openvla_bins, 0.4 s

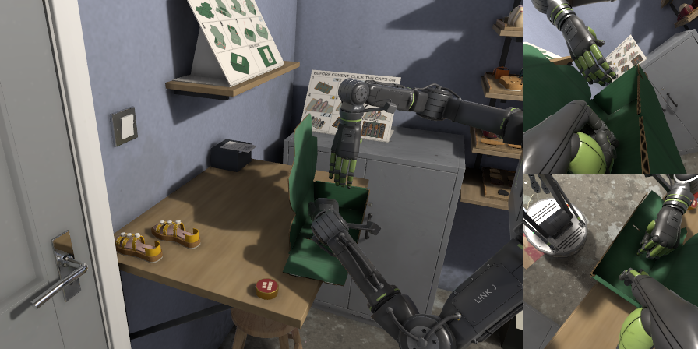R 271 -34 1224, 21 50 84, -30 85 -43, 96, tips 15 -37 106, 21 130 107, 4 129 109, -12 131 105, -31 125 83. L 178 140 1123, 3 56 83, -8 83 -55, 0, tips 21 -44 80, 17 -47 124, 6 -43 75, -10 -40 66, -22 -38 60. Base. Camera 1515, 1 -91 -41

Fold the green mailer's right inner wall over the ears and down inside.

134 129 135 75 125 150 255 128 128 128 128 128 128 128 128 128 128 128 128 128 128 128 128 128 128 128 128 128 0 128 128 128 127 128 128 128 128 128 128 128 128 128 128 128 128 128 128
